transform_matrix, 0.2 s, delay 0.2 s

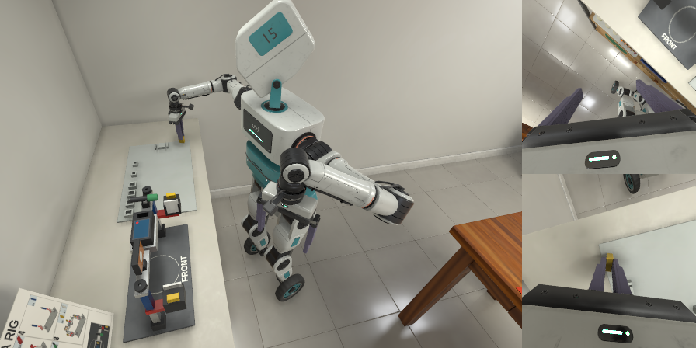R 269 -613 53, 0 0 -100, 66 75 0, 15. L 315 416 348, 0 0 -100, 48 -88 0, 128. Base. Camera 636 752 989, -42 -61 -67, -84 54 4
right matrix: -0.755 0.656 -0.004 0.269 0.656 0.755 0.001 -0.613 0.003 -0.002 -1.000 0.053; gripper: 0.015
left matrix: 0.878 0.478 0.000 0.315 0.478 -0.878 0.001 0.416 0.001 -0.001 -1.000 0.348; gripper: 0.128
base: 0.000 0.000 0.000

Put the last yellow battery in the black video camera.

right matrix: -0.755 0.656 -0.003 0.270 0.656 0.755 0.001 -0.614 0.003 -0.001 -1.000 0.076; gripper: 0.000
